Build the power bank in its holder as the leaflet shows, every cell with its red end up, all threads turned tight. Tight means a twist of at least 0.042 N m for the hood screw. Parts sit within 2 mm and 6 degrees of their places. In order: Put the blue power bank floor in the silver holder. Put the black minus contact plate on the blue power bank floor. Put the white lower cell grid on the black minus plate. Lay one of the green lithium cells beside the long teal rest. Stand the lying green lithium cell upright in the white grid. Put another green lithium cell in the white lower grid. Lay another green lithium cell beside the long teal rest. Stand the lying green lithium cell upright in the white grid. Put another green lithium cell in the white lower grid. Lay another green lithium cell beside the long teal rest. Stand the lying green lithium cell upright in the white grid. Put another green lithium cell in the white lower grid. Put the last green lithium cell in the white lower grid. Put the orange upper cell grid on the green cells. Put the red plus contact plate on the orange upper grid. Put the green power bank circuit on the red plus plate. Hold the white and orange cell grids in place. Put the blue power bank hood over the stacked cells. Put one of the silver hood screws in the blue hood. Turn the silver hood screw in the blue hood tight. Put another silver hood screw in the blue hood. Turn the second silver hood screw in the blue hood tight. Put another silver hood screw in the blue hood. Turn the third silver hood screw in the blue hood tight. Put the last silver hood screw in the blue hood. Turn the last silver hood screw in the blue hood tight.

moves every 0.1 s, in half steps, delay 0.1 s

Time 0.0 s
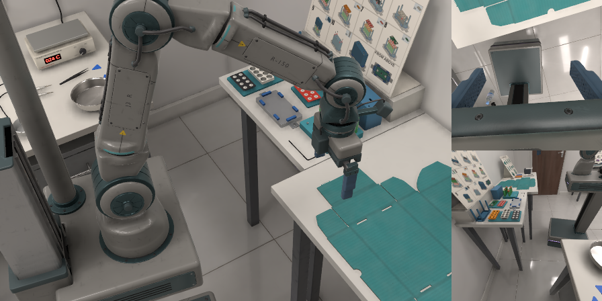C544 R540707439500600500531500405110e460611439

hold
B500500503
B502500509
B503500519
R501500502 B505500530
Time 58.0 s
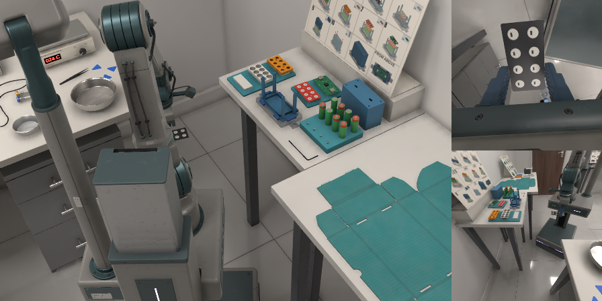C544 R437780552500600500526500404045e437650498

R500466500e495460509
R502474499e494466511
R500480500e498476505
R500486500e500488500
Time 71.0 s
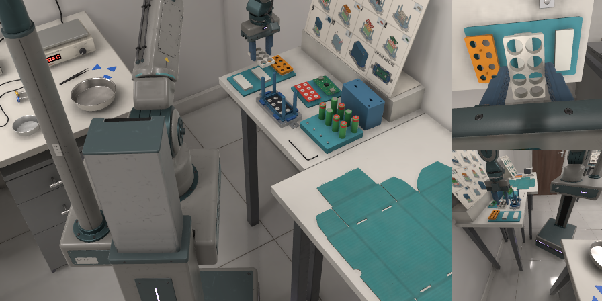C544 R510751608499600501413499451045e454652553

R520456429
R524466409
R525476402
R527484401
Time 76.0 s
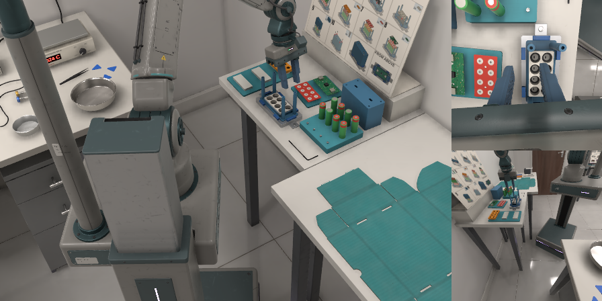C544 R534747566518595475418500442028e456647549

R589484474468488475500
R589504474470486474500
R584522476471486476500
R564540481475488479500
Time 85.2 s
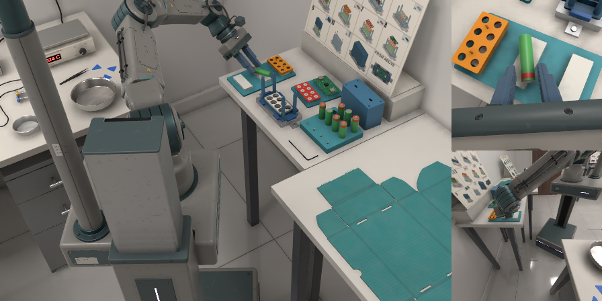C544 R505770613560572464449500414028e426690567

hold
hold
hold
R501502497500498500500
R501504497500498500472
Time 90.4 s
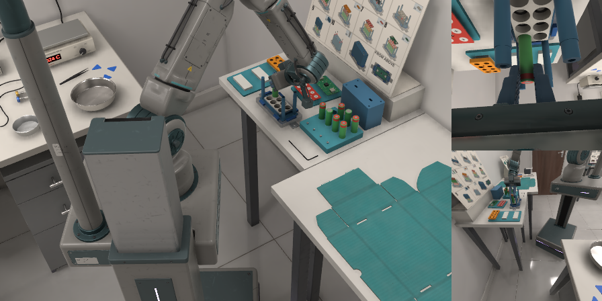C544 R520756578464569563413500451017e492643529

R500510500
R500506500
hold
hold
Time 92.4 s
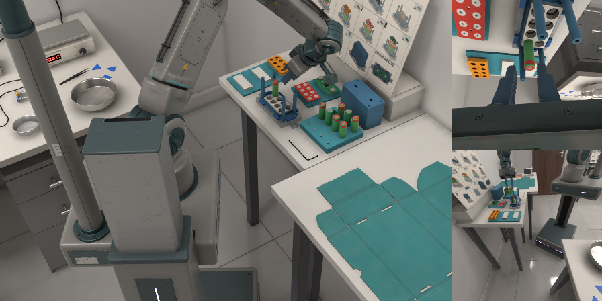C544 R530747570461585535434500425025e488640529

R532502474485472483500
R532502474487472482503
R529504473487470482500
R531504472489470481500
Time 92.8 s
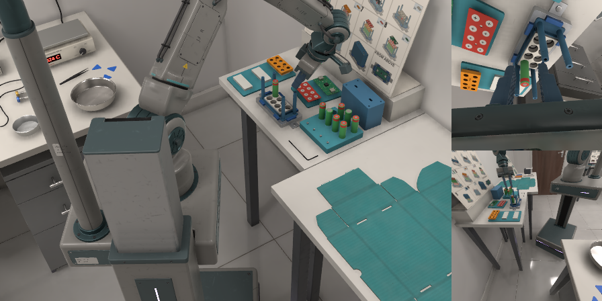C544 R536748565467592519451500413028e488642531

R530506475491470480500
R530506475490470478500
R530508475492472477500
R532510474493472479500e487500510
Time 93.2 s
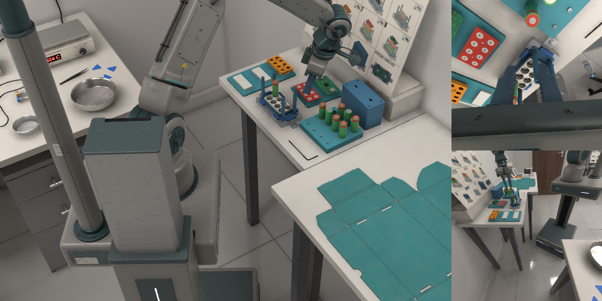C544 R543749560479597507471501404028e486642533

R530512475494472478500
R527514478494472478500
R522514481498474481500
R515516484499480483500
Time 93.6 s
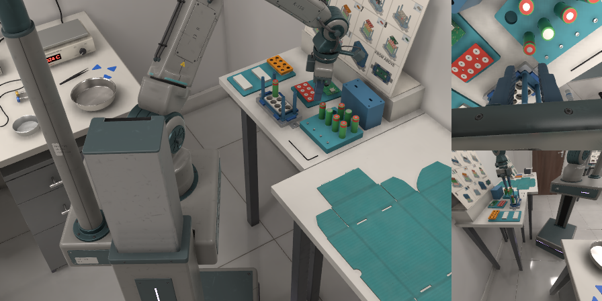C544 R549752555493600501491501400028e485642534

R509514491499486487500
R505512496498490492500
hold
hold
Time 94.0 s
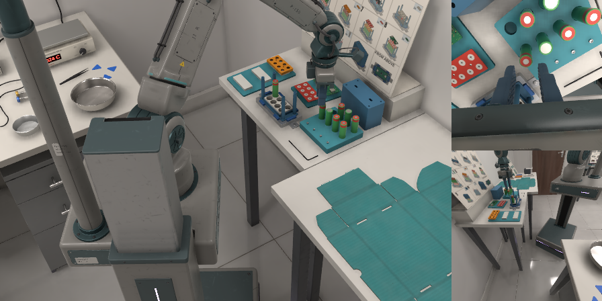C544 R550755554499600500498500400028e484641534

hold
R500514500
R500528500500498500500
R500534500
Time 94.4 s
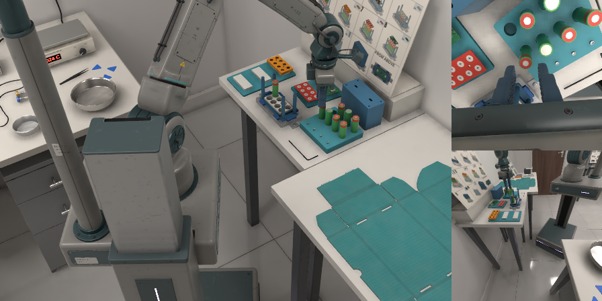C544 R550757554499600500499500400028e485643535

R500528500
R500518500
R500506500
hold
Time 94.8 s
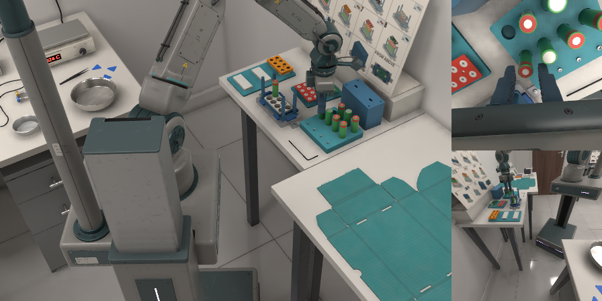C544 R550762554499600500499500400028e486645536

hold
R500500500500500500472
hold
hold
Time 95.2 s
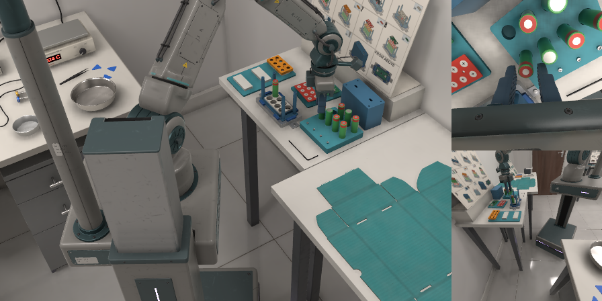C544 R550761554499600500499500400017e486645536

hold
R500496500
R500484500
R500470500
R500458500500490500500
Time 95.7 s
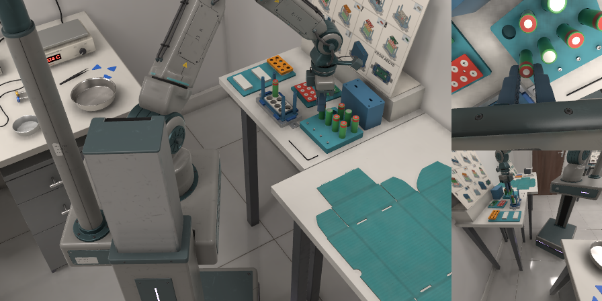C544 R550759554499600500499500400017e485643535

R496452502500480500500
R493448503500472500500
R486446507500466500500
R479448512500462500500
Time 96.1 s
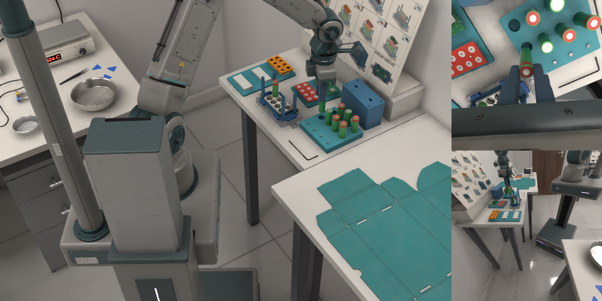C544 R549749554499600500515500401017e482637530

R474450515500460500500
R471454518500460500500
R467458520500460500500
R460464523500462500500
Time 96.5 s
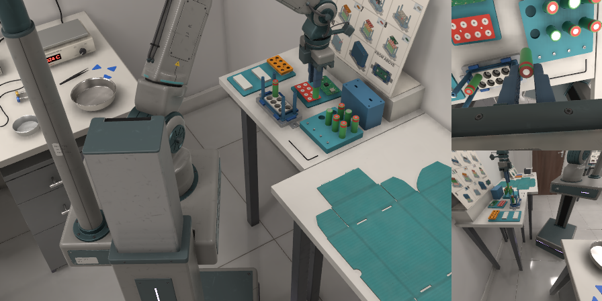C544 R544739557500600500542501409017e476631525

R457468527500462500500
R457472527498462501500
R455476527498460501500
R451484527500460500500
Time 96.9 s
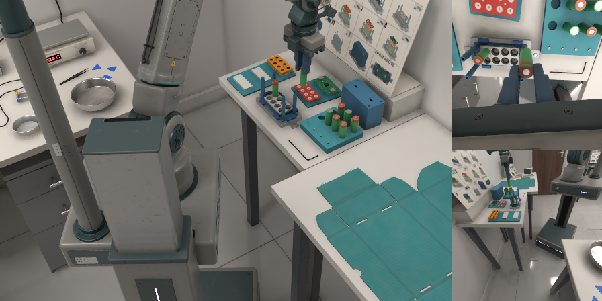C544 R535732563500600500566500425017e471627521

R449488528500462500500
R450496530500462500500
R451502532501462502500
R452514529500462500500
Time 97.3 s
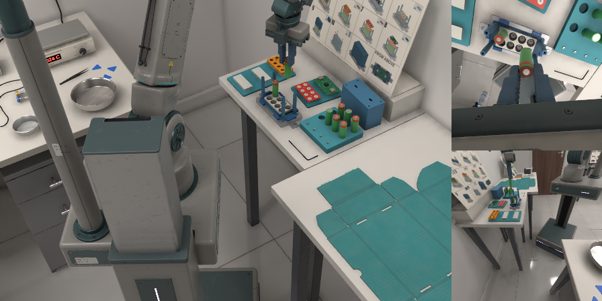C544 R524730568500600500585500447017e467625520

R456522525500462500500
R467534520500464500500
R477542513500466500500
R488546508500476500500
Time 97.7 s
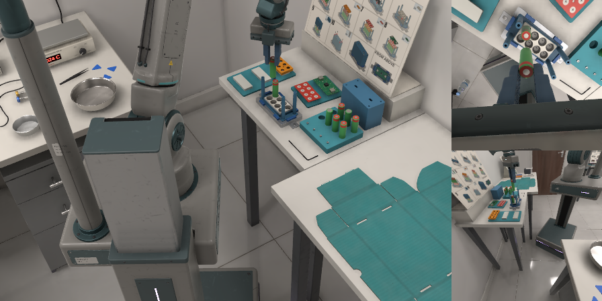C544 R516736573500600500596500471017e466626522

R495550503500486500500
R500560500500492500500
R502566499
R500554500e511524528
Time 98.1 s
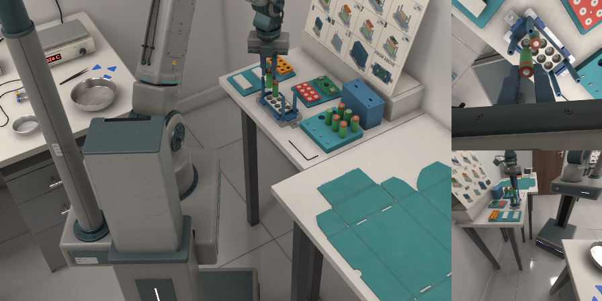C544 R515748574500600499598500481017e470630528

R498536501
R500516500
hold
hold
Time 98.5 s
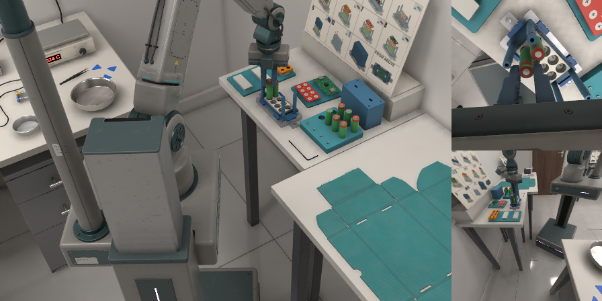C544 R515755574500600500598500481017e471633530

hold
R498500501
R500502500
R500506500
R500510500
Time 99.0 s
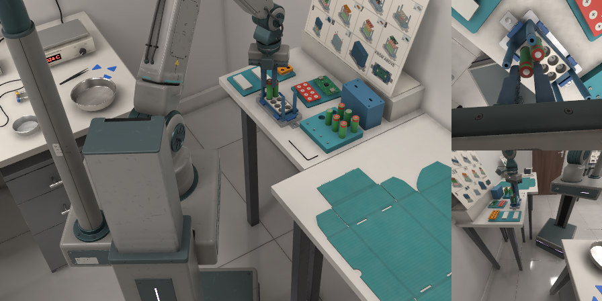C544 R515755574500600500598500481017e471633530

R500512500
R499510498
R499510498
R500508500
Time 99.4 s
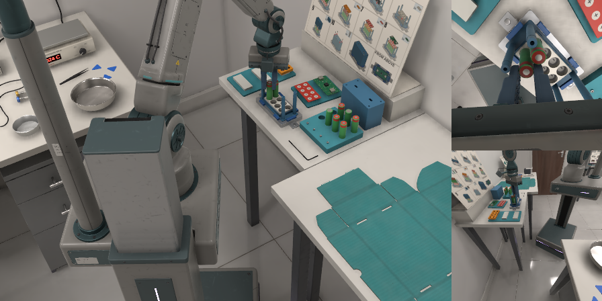C544 R514757574500600500598500481017e472634532

hold
hold
hold
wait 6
R500502500499500498510
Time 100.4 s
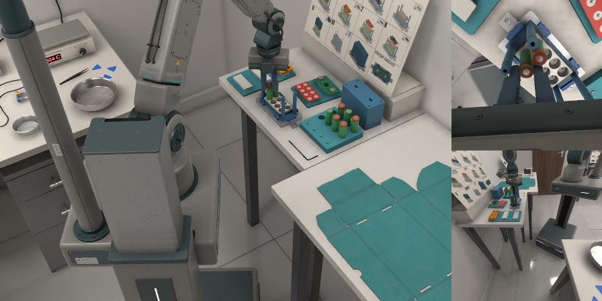C544 R514758574500600500598500481017e472634532

R500502500499500498504
R500500500
hold
hold
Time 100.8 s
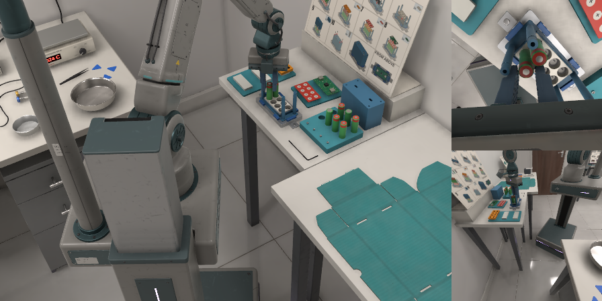C544 R515758574501600499598499481021e471634532

R500490500
R500478500
R500462500
R500452500
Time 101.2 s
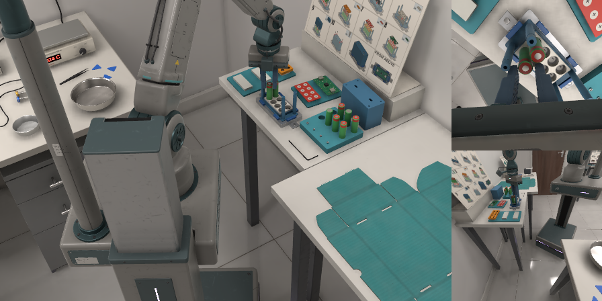C544 R515754574501600499598499481021e470632530

R510454493495498503500
R523464483484492503503
R542476472476486505500
R556486463471484505503
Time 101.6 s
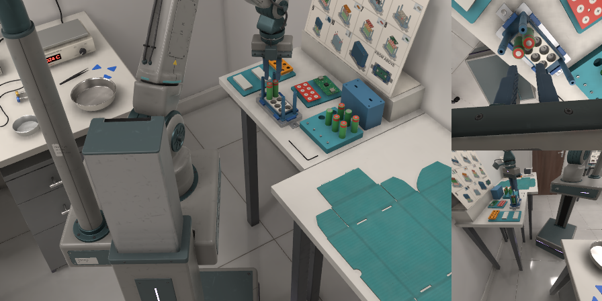C544 R519746571499599490599499487024e470631529

R564494457469482504500
R565500454466482503500
R565502454465482501500
R565504454467482500500
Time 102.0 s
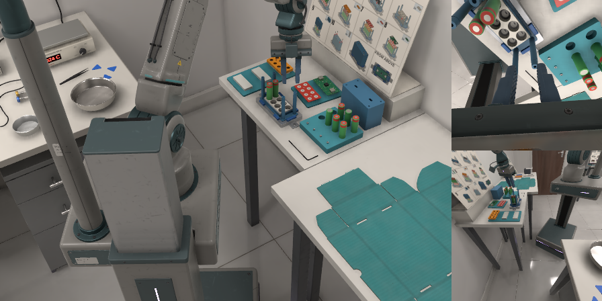C544 R533745562500594467600500500025e477639535

R565508454466482498500
R564512457466482498503
R563518460465482496500
R560520459467482496500
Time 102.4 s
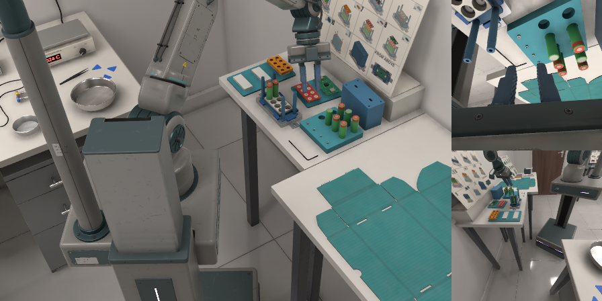C544 R547748553507583445599500513025e482649542

R552526465471482496500
R540528472476486496500
R525530484482490495500
R510526493489494496500
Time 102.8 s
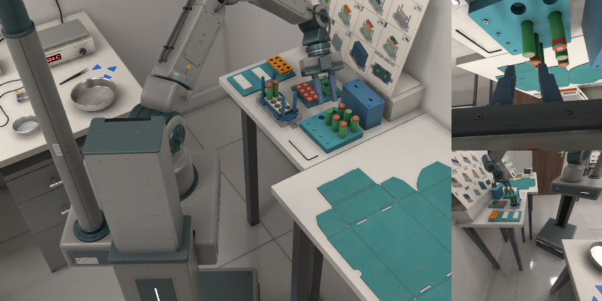C544 R555754547516572433597500523028e485659548

R501516497
R500506500
hold
hold
R500512500
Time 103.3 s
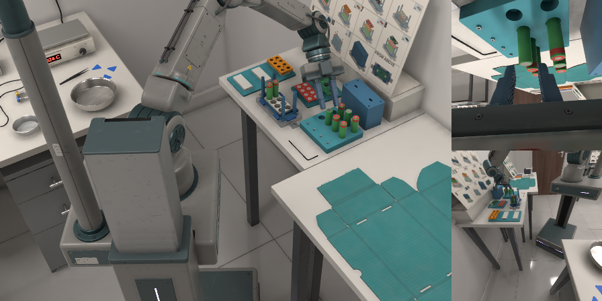C544 R556756547517571431597500524028e485661549

R498524501
R498530501
R501526502
R500516500
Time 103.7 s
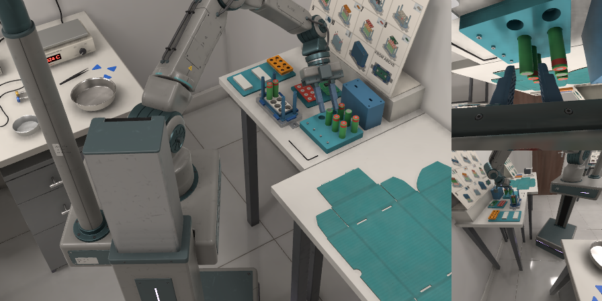C544 R555760547517571431597500524028e486665551

hold
hold
hold
R500500500500500500472
